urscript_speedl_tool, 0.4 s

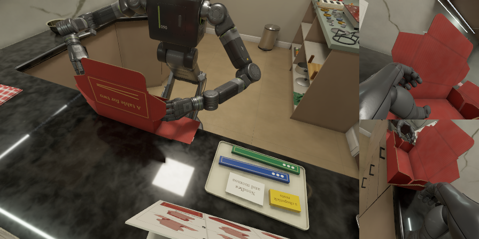R -418 523 810, 4 98 -20, 57 -19 -80, 72, tips 15 4 124, 21 90 125, 4 91 125, -12 91 121, -27 90 109. L -64 532 611, -92 29 26, 35 32 88, 50, tips 15 -15 124, 21 -79 126, 4 -80 125, -13 -80 122, -28 -82 109. Base. Camera 621, 3 71 71, 100 -4 0

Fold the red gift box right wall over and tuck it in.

speedl(in_tool([0.048, 0.122, -0.053, -0.07, 0.05, -0.34]), a=5) # right
rq_move(65) # right
set_thumb([0.000, 0.000, 0.000]) # right
set_index([0.000, 0.000, 0.000]) # right
set_middle([0.000, 0.000, 0.000]) # right
set_ring([0.000, 0.000, 0.000]) # right
set_little([0.000, 0.000, 0.000]) # right
speedl(in_tool([-0.001, -0.001, 0.000, 0.00, 0.00, 0.00]), a=5) # left
rq_move(112) # left
set_thumb([0.000, 0.004, -0.001]) # left
set_index([0.000, 0.000, 0.000]) # left
set_middle([0.000, 0.000, 0.000]) # left
set_ring([0.000, 0.000, 0.000]) # left
set_little([0.003, 0.002, 0.000]) # left
set_base([0.000, 0.000, 0.000])
